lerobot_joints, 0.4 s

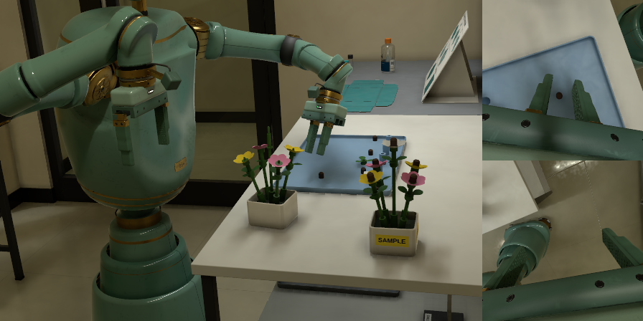R joints 162 87 -128 116 158 -141 85, 361 -441 1083, 0 0 -100, 0 -100 0, 110. L joints 79 48 -79 101 126 -87 -41, 469 154 890, -15 -46 -88, -92 39 -5, 30. Torso joints 284. Base. Camera 1047 -1427 1457, -42 84 -33, 90 42 -8
{"right_j1.pos": 161.5, "right_j2.pos": 87.0, "right_j3.pos": -128.5, "right_j4.pos": 116.1, "right_j5.pos": 158.3, "right_j6.pos": -141.4, "right_j7.pos": 85.3, "right_grip.pos": 100, "left_j1.pos": 79.5, "left_j2.pos": 48.2, "left_j3.pos": -79.0, "left_j4.pos": 100.6, "left_j5.pos": 126.2, "left_j6.pos": -87.0, "left_j7.pos": -41.4, "left_grip.pos": 27, "t1.pos": 284.0, "forward.pos": 0.0, "left.pos": 0.0, "turn_left.pos": 0.0}

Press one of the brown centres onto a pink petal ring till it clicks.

{"right_j1.pos": 161.5, "right_j2.pos": 87.0, "right_j3.pos": -128.5, "right_j4.pos": 116.1, "right_j5.pos": 158.3, "right_j6.pos": -141.5, "right_j7.pos": 85.4, "right_grip.pos": 100, "left_j1.pos": 74.1, "left_j2.pos": 49.5, "left_j3.pos": -78.4, "left_j4.pos": 94.9, "left_j5.pos": 125.2, "left_j6.pos": -83.3, "left_j7.pos": -45.7, "left_grip.pos": 27, "t1.pos": 284.0, "forward.pos": 0.0, "left.pos": -0.1, "turn_left.pos": 0.0}
